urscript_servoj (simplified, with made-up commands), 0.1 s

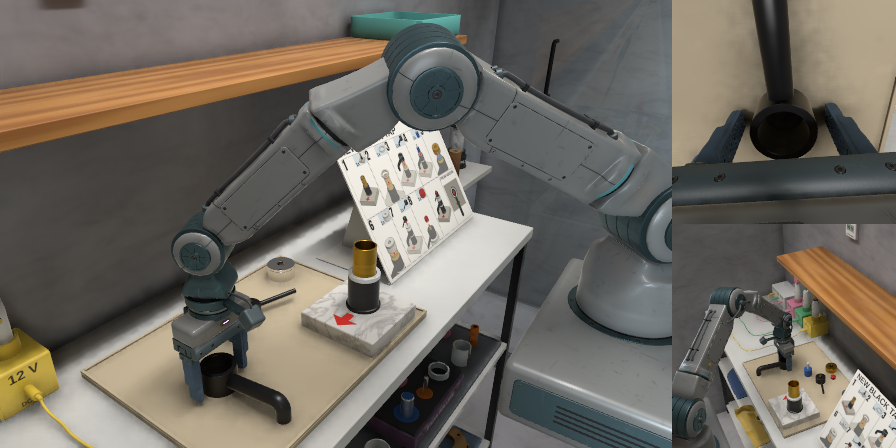R joints -45 56 -12 81 14 45 29, 539 370 830, 1 0 -100, 0 100 0, 79. Torso joints 539. Base. Camera 38 789 1378, 52 -74 -43, -82 -57 0
servoj([-0.7911, 0.9706, -0.2120, 1.4061, 0.2389, 0.7872, 0.5015])
rq_move(73)
set_torso([0.539])
set_base([0.000, 0.000, 0.0000])

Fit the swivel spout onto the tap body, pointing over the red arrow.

servoj([-0.7911, 0.9719, -0.2119, 1.4043, 0.2386, 0.7881, 0.5021])
rq_move(156)
set_base([0.000, 0.000, -0.0005])
